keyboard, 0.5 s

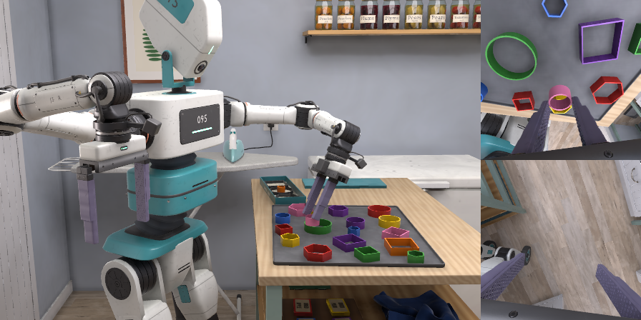R -234 322 931, 0 100 0, -50 0 -87, 128. L 207 467 1443, -41 89 -19, 41 -1 -91, 40. Base. Camera 1418, 0 21 98, 100 1 0

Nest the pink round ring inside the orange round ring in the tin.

L> a13 r6 w134 q11 x5
